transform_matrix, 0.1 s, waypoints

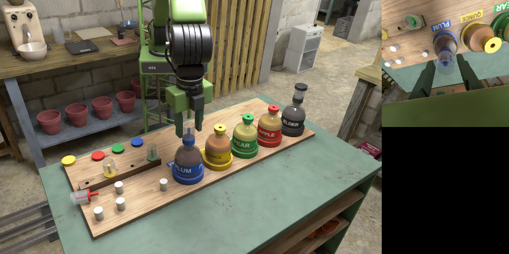R 924 74 171, 1 1 -100, -48 88 0, 49. Base. Camera 1564 29 638, -82 6 -58, 6 100 2
matrix: -0.876 -0.483 0.005 0.924 -0.483 0.876 0.005 0.074 -0.007 0.002 -1.000 0.171; gripper: 0.049
base: 0.000 0.000 0.000

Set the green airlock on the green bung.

matrix: -0.873 -0.487 0.007 0.920 -0.487 0.873 0.005 0.068 -0.009 0.001 -1.000 0.216; gripper: 0.052
base: 0.000 0.001 0.000
